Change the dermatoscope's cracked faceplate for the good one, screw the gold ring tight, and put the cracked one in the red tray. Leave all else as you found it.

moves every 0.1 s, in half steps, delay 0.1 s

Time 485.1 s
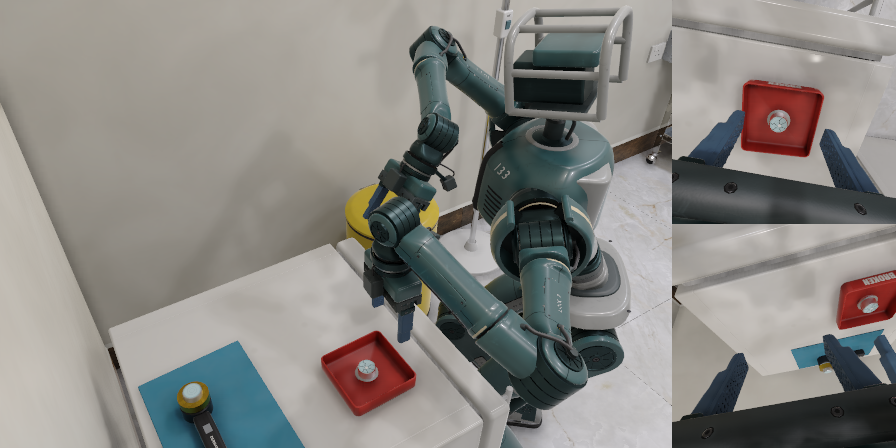C538 R515686474450582472548500412079e549631563 L517693422500600500543500410080e568673378

hold
hold
hold
hold
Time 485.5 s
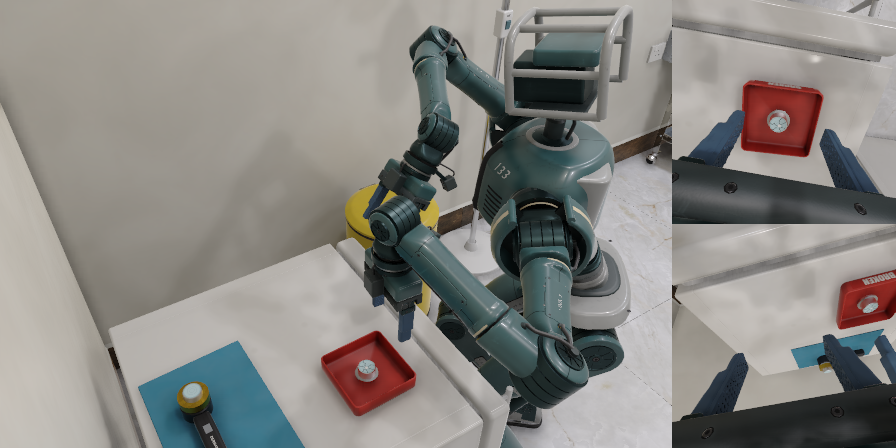C538 R515686474450582472548500412079e549631563 L517694422500600500543500410080e568673378

hold
hold
hold
hold
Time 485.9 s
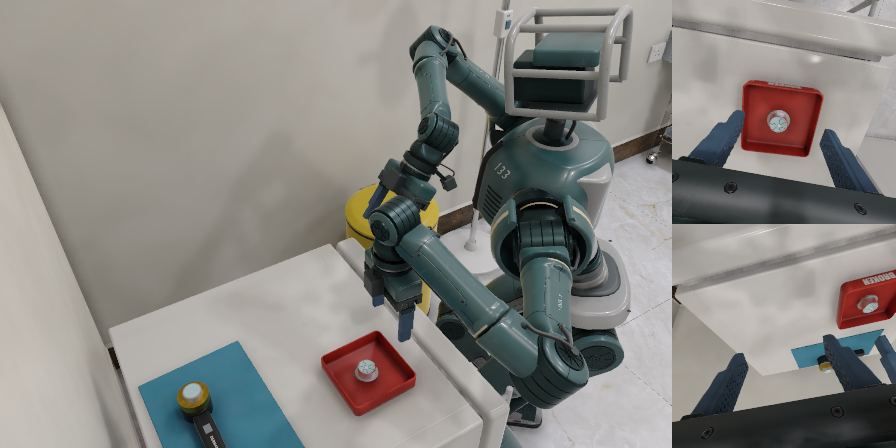C538 R515686474450582472548500412079e549631563 L517694422500600500543500410080e568673378

done
